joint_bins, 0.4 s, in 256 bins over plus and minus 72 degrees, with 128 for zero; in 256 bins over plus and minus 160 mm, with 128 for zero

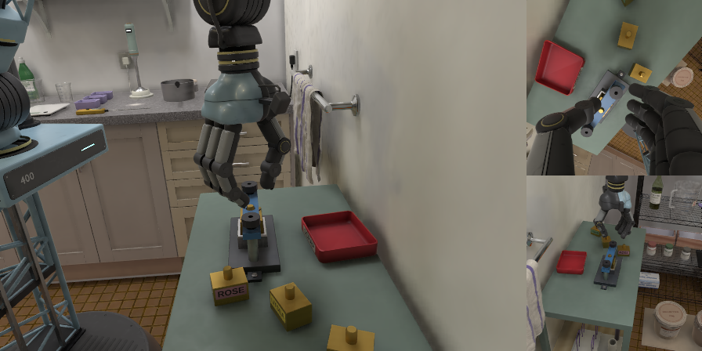R joints -9 25 -25 107 12 48 112, 673 -123 160, 3 -3 -100, -69 -73 1, 44, tips 0 -35 176, 30 33 178, 0 33 178, -30 33 178. Torso joints 478. Camera 819 -663 403, -21 90 -38, 98 20 -5

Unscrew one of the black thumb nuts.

128 131 124 127 135 131 145 74 128 128 128 128 128 128 128 128 128 128 128 128 128
